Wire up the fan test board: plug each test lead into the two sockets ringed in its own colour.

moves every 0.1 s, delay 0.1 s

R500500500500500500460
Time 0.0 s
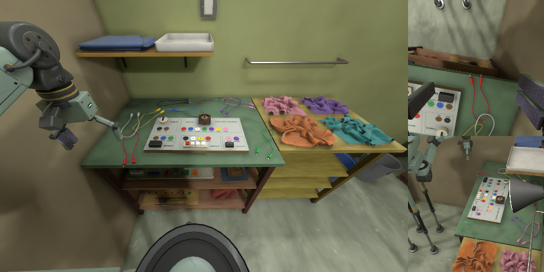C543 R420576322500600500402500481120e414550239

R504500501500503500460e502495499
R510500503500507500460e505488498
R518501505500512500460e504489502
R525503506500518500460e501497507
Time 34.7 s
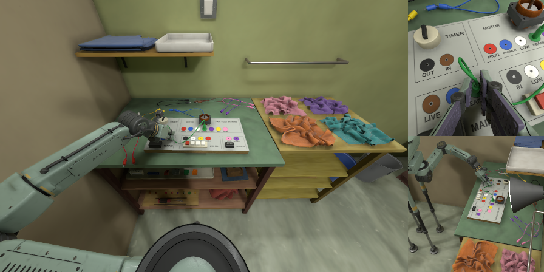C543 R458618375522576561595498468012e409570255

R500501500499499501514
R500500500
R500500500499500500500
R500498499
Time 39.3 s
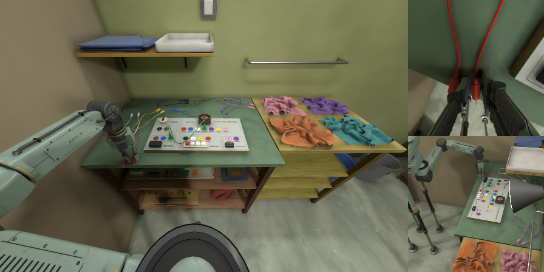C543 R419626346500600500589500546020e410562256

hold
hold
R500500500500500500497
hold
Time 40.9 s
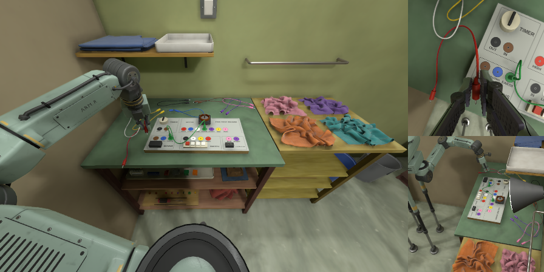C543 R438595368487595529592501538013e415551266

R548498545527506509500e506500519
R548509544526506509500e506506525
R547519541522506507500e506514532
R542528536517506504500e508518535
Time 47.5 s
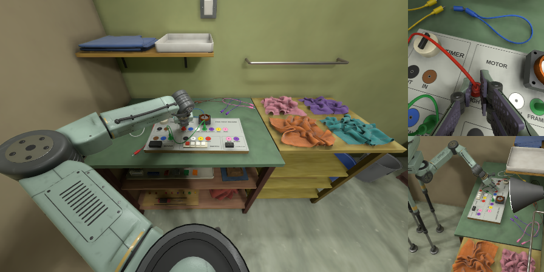C543 R472615394485582556597500525013e423558292

R500503501
R500505500
R500507500
R500509500
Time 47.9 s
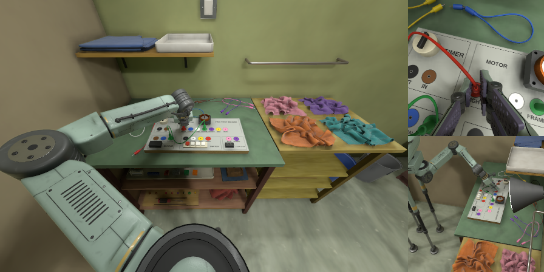C543 R472615395486583554597500525012e423558292

R500509500
R500510500
R499512500
R499514500
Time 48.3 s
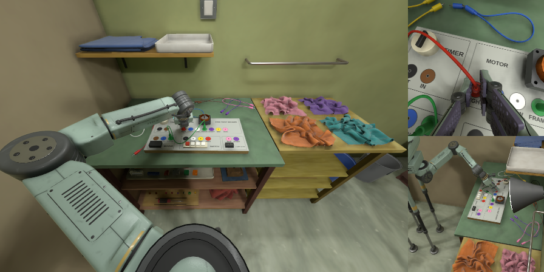C543 R472617395486582555597500525012e423559293

R500515500
R500515500
R500517500
R500519500
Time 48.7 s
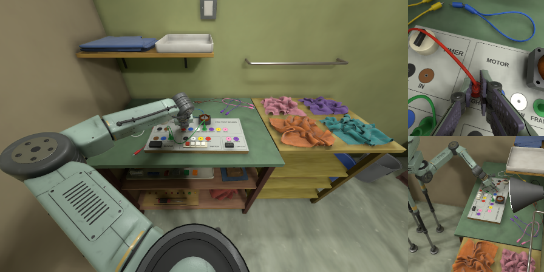C543 R472618395486582556597500525012e422560293

R500520500
R500502501499500500500
R500502501498500500500
hold
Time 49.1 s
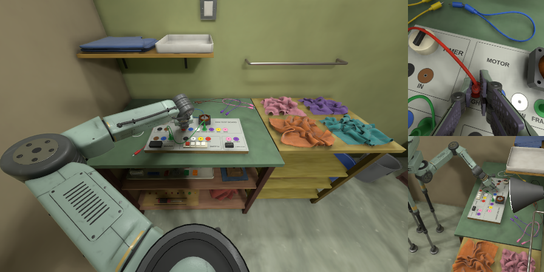C543 R472618395486582556597499525012e422561293

hold
hold
R500502500
R500502500499500500514
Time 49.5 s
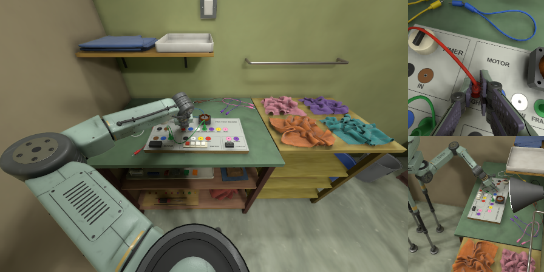C543 R472618395486582555597500525012e422561293

R500501500
R500500500
R500499500
R500498499
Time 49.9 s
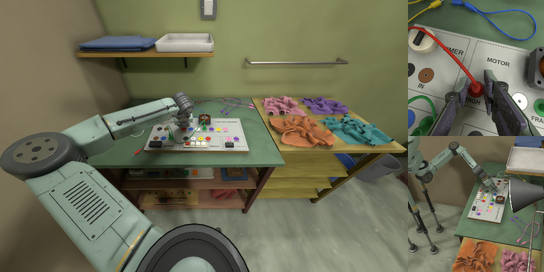C543 R472618395486583554597500525026e423560293

R501494496
R502488491
R504479485503500501500
R504471479507498502500
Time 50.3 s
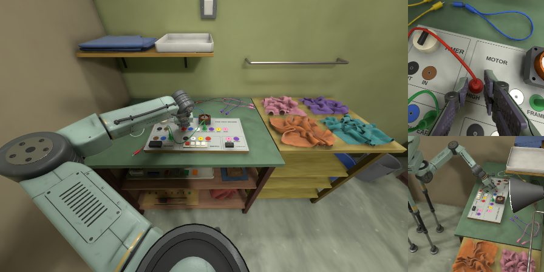C543 R473614392486583554597500525026e422559291

R501469478508489503500e499485489
R496472482507477503500e506490505
R493477489502468501500
R490481494497464498500
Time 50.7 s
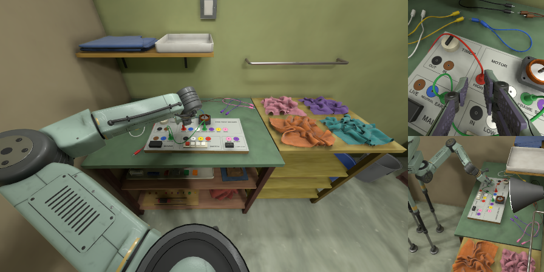C543 R472601383468576556586500550026e424552290

R489484498494463495500
R488487499493463494500
R488489500493464492500
R488490501494464491500e521491519
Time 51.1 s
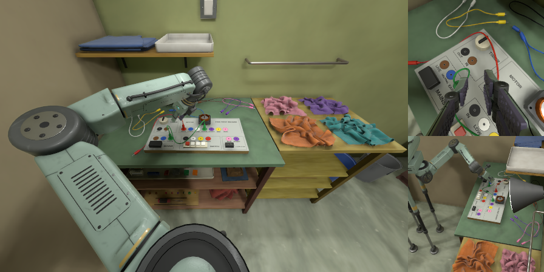C543 R468596383453583531555500584026e431549299

R487491501496464490500e519490515
R487491501497465491500e514496512
R486493500499464490500e509503511
R486494500500465490500e506505509
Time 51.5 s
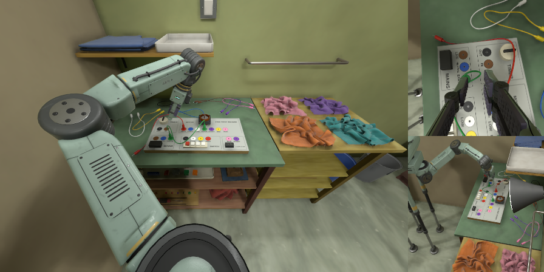C543 R462592383459591500500500600026e439547307

R486495499501465491500e502505504
R486495498503465492500e499505502
R485497498504464492500e496505499
R485497497504464493500e494504496
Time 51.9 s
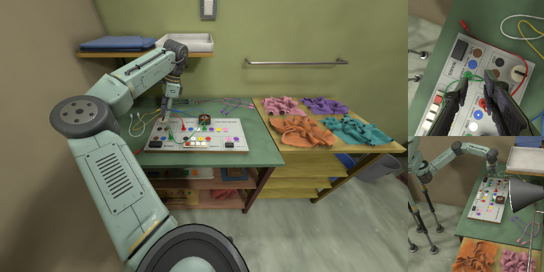C543 R456590382476596486450500587026e439549308

R485498497505464494500e491503493
R486499496505463495500e489503490
R485500495506463496500e487503488
R486501494505464497500e487502486
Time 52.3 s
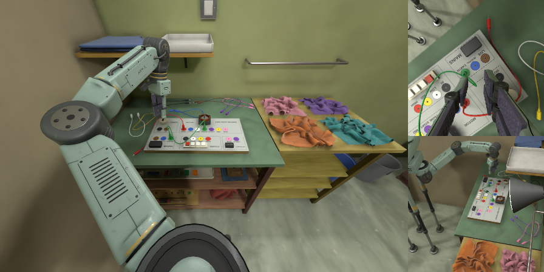C543 R451590381490598484417501556026e437550306

R486502494505463498500e486501484
R487502494505463499500e486501483
R487503493504463499500e486501482
R487504492503463500500e488499483
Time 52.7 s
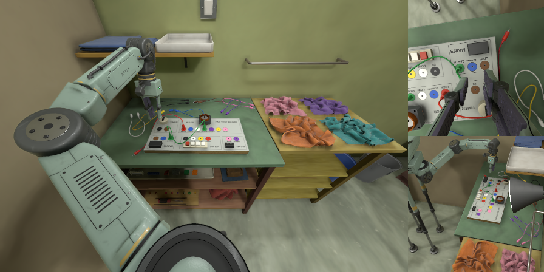C543 R445590378499599489400500506026e431551300

R487505492502463500500e489498483
R487506492502463501500
R487507492502463501500
R488507491502463501500
